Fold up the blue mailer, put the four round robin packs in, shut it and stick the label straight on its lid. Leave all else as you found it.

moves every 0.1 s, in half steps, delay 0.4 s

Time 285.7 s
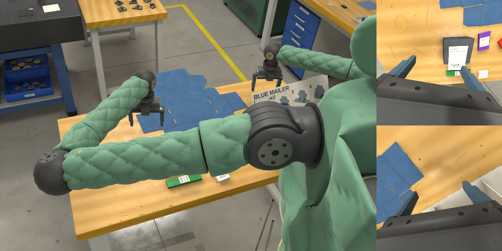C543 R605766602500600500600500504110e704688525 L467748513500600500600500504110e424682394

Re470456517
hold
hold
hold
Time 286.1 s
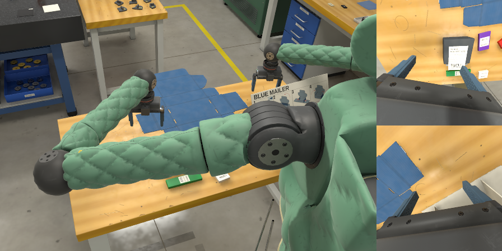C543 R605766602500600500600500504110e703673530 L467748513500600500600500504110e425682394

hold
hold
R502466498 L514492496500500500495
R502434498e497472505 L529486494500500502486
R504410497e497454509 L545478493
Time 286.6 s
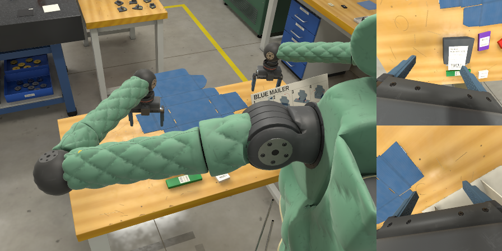C543 R605766602500600500600500504110e703670530 L467748513500600500600500504110e425682394

R503398495 L558474493500500500491
R504394497 L564474494500500500500
R503390495500500500495e501454504 L566474494500500502491
R510396484e510452500 L566474494
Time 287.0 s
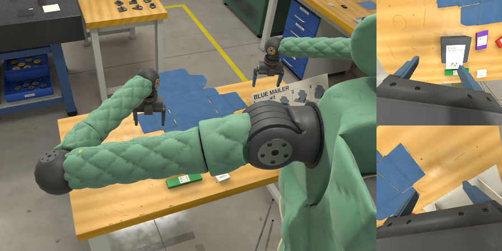C543 R605754601500600500600500504110e705663531 L473746512499600500600501504096e425684395

R518400469500500500489e522456497 L566474494500500500491
R531416449e539460490 L566474494500500500500
R540438429500500498487 L564472494500500502491
R550460416 L566474494e516526550
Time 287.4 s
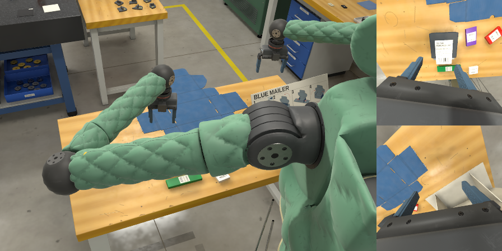C543 R605732600500600500600500504105e710651531 L487741512498600500600502504078e427691400

R553478409498500498488 L566474496500500500490e510510555
R553492409 L564474496500500500500e508502555
R554500405498500498488 L566474496500500500491e513512559
R555500407 L564474494e515508560
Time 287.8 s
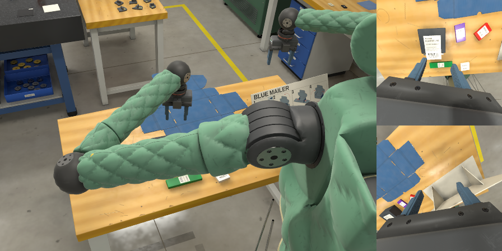C543 R613718586501600501600499504082e724643527 L501736511498600500600502504060e431697408

R553500407500500498487 L564476494500500500491e511498561
R553498407 L564474494500500502500e512490567
R554498405500500498488 L564474494500500502491e515490571
R556498404 L566472494e517488572
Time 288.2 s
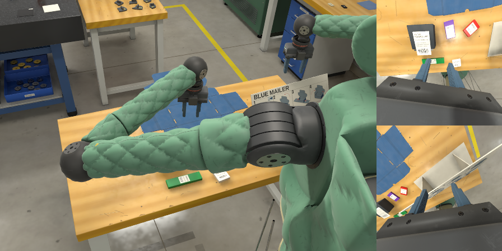C543 R625718567502600500600498504058e740641520 L514731511497600500600503504041e432697419

R555500407498500498487 L566474494500500500491e519488572
R554500405 L566474496e521486574
R555498407498500498489 L566474496500500500493e524482577
R553498409 L566474496e524478577
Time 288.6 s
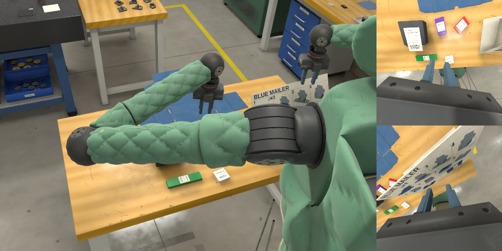C543 R636717547503600501600497504033e754640511 L528726510496600500600504504023e434693432

R553500407500500498491 L564474494500500500495e528478577
R545498420 L550478494e525486559
R535498438 L534486497e518488542
R521498462 L520492497500500500500e513488530
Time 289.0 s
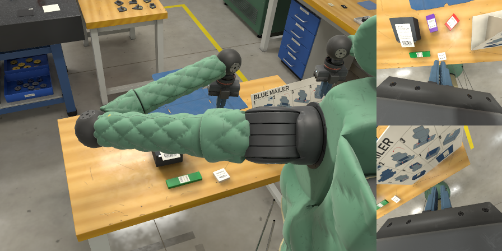C543 R647717528504600500600496504009e766640501 L542721510495600500600505504004e438688447

R507498483 Le507488517
L502496498
R500498498 L500498498
hold
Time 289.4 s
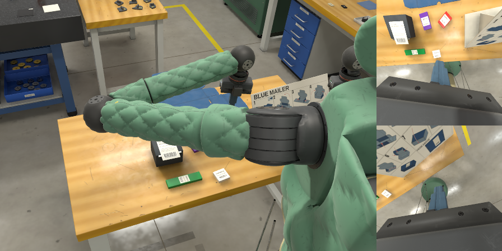C543 R655718515505600501600495504000e774641493 L550718509495600500600505504000e441684456

hold
hold
hold
R501496496 L501496496
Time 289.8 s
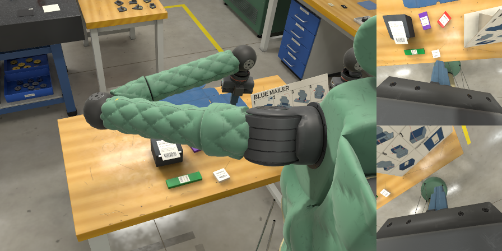C543 R655718514505600500600495504000e775641493 L550718509495600500600505504000e441683457

L501494496
R501496496
hold
L502498498
hold
B500501500
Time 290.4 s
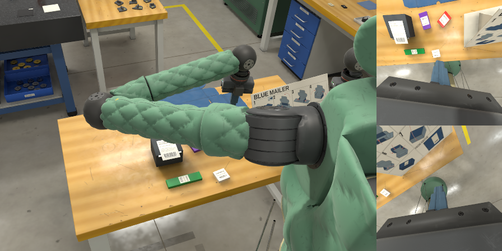C543 R655717514505600500600495504000e775640493 L550717509495600500600505504000e440683457

B498503498
B495506496
B492511494
L497496494500500500500 B490515492
B487518489
B484521487
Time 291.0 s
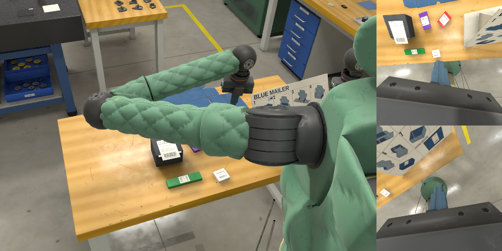C543 R655718513505600500600495504000e774640491 L550717509495600500600505503000e440683457

B482525486
B479530483
B477532481
B474536479
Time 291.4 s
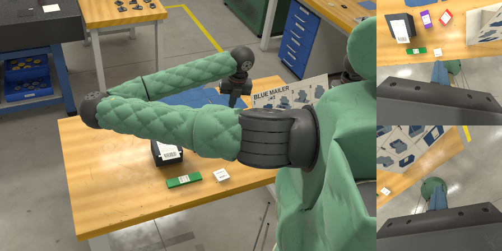C543 R652717505505600500600495501000e770640480 L546717504495600500600505500000e435683456

B473539478
B470542476
B469544475
B467547473
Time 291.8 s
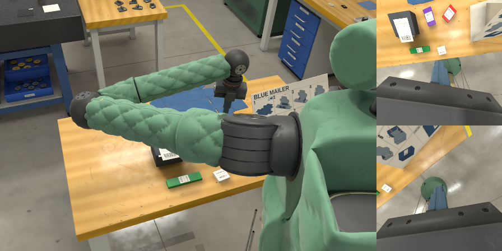C543 R646717495505600500600495496000e762640461 L541717499495600500600505495000e426683456

B466549472
L500498498 B464552471
B462555469
B461557467
